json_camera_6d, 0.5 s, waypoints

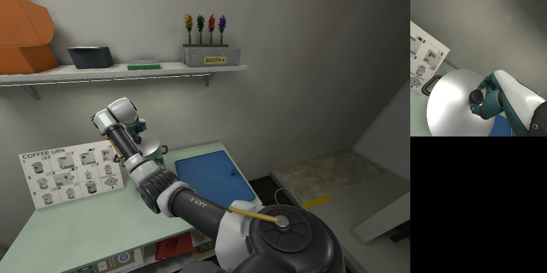R -337 10 677, -1 82 58, -31 -55 77, 20, tips 14 22 124, 15 70 125, 6 45 63, -10 42 56, -22 42 51. Base. Head -46 35. Camera 747, 1 -82 -58
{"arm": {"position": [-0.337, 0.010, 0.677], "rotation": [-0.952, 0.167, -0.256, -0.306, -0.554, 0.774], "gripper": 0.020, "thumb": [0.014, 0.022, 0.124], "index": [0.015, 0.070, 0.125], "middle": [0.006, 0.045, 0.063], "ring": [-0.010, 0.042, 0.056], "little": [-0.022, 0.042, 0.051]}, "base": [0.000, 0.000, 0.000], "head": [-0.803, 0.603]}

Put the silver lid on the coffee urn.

{"arm": {"position": [-0.338, 0.010, 0.677], "rotation": [-0.952, 0.168, -0.256, -0.306, -0.554, 0.774], "gripper": 0.034, "thumb": [0.015, 0.014, 0.124], "index": [0.015, 0.079, 0.125], "middle": [0.006, 0.045, 0.069], "ring": [-0.009, 0.039, 0.062], "little": [-0.021, 0.040, 0.058]}, "base": [0.000, 0.000, 0.000], "head": [-0.802, 0.604]}
